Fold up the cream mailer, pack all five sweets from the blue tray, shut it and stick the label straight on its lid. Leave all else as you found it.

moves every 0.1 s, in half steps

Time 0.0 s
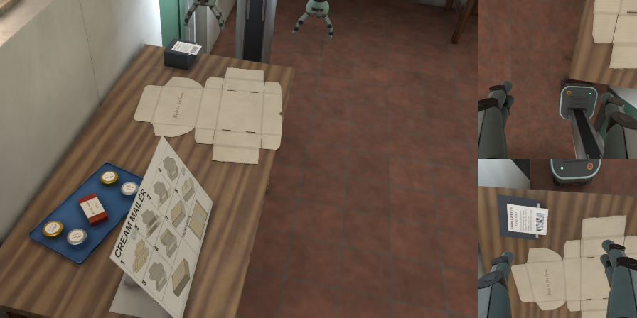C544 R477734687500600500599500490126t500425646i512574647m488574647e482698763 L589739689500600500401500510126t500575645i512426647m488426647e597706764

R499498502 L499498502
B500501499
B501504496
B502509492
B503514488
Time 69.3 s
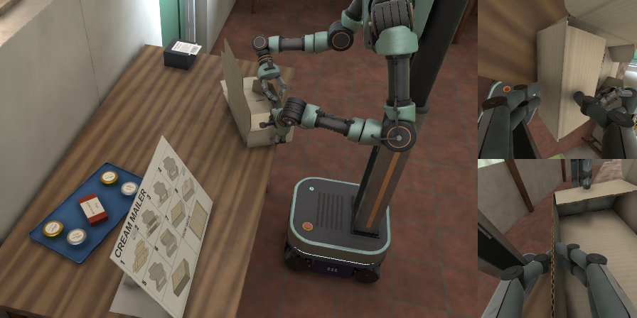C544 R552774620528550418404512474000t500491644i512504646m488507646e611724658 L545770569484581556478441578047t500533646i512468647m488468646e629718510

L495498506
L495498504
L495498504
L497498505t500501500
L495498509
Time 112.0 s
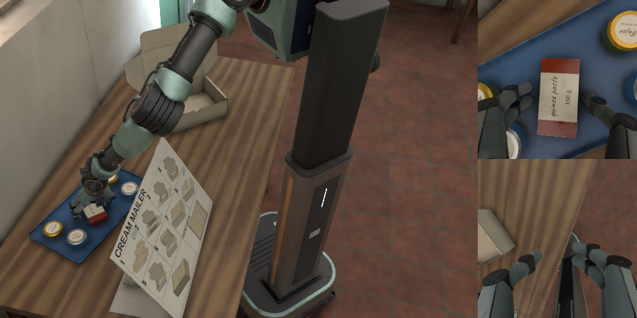C544 R557735635487599498598514511044t500469646i512530646m488530646e609700575 L402783482474594524583509555076t500547646i512454647m488454647e464664458

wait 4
L503496499
hold
hold
hold
Lt500495500i500504500m500505500
hold
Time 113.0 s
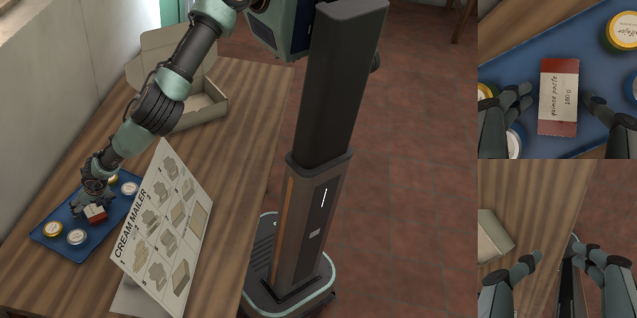C544 R557735635487599498598514511044t500469646i512530646m488530646e609700575 L402783482474594524583509555074t500546646i512455647m488455647e464664458

Lt500495500i500505500m500505500
Lt500495500i500505500m500505500
Lt500495500i500505500m500505500
Lt500495500i500505500m500505500
Lt500495500i500505500m500505500
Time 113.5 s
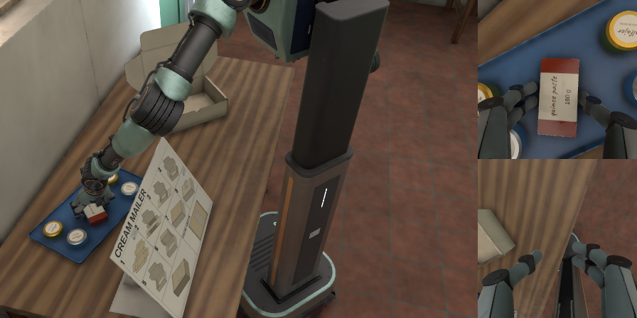C544 R557735635487599498598514511044t500469646i512530646m488530646e609700575 L402783482474594524583509555057t500538646i512463647m488463647e464664458

Lt500495500i500505500m500505500
Lt500501500i500505500m500505500
Lt500502500i500505500m500505500
Lt500495499i500503499m500503499
Lt500486498i500506499m500505499
Lt500480496i500509498m500509498
Lt500483496i500511498m500511498
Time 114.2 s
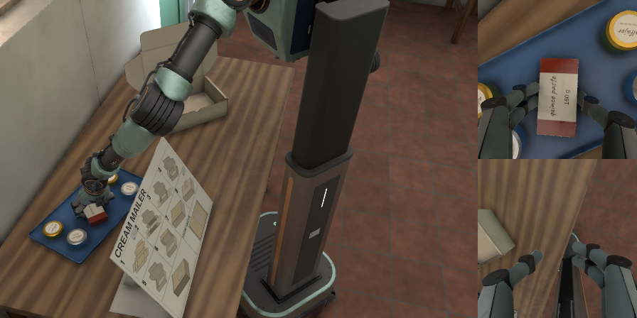C544 R557735635487599498598514511044t500469646i512530646m488530646e609700575 L402783482475594524583508555050t500534646i512466647m488467647e464664458

L502496501t500483496i500513498m500513498
Li500513497
hold
L502486501
L502462501
L510444516499504502500
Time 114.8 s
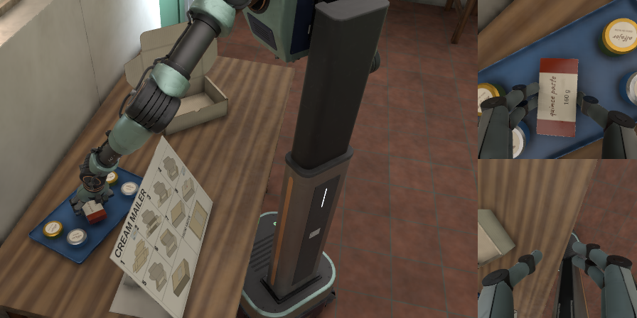C544 R557735635487599498598514511044t500469646i512530646m488530646e609700575 L402778482474594524583509555050t500534645i512467647m488467647e462660456

L527446555499518502500
L544454589499530502500
L550458603499534502500
L551460608502536501500t500484496i500507499m500517496
L553460609502538501500
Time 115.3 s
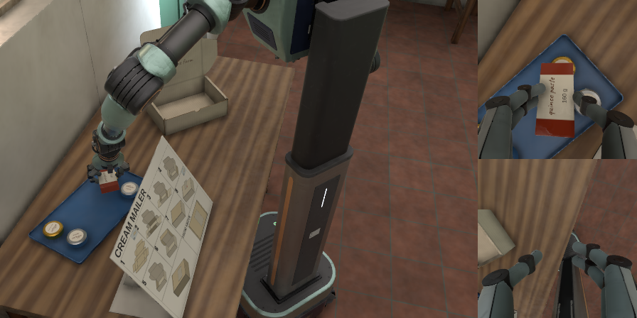C544 R557736636487599498598514511044t500469646i512530646m488530646e609700575 L413767506480593530595511530043t500531645i512476645m488465647e454646455

L557460611501538503500i500506499
L558462617501540503500
L558466612501540503500
L560468613503540504500
L561472616503542504500
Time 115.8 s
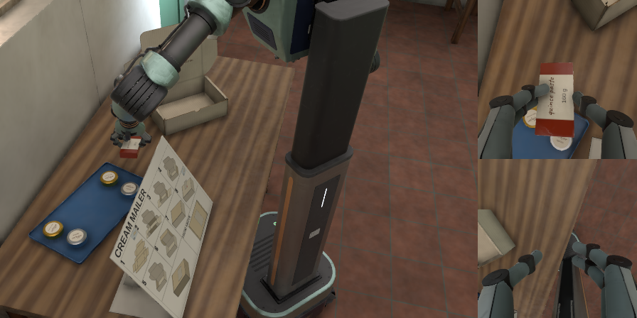C544 R557735636487599498598513511044t500469646i512530646m488530646e609700575 L428759536489593536599514494041t500531645i512481644m488465647e455652457

L561476616503542504500
L562480618503542504500
L562486618503542504500
L564492619503540504500
L563498617503540504500
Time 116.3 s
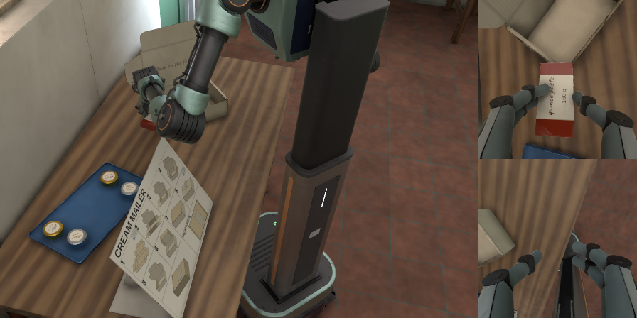C544 R557735636487599498598513511044t500469646i512530646m488530646e609700575 L444756567501592540590517459041t500531645i512481644m488465647e475683471

L563504617504542505500
L562510614503540506500
L562516614503540506500
L560524613503540506500
L558530609502538505500
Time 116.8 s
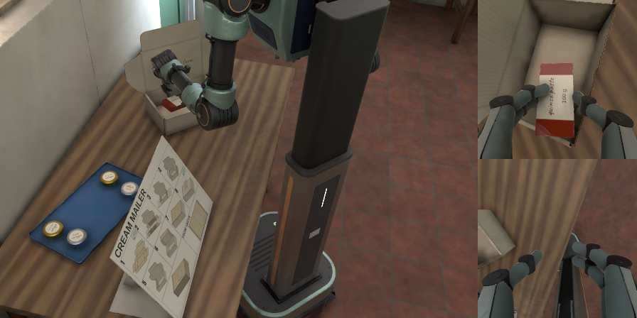C544 R557736636487599498598514511044t500469646i512530646m488530646e609700575 L460761597511591540568523430041t500531645i512481644m488465647e496700504

L558536612503538506500
L555542606502536505500
L536562569493522496500
L513580527481508488500
R499498497 L498574499480500487500t500487497m500519495
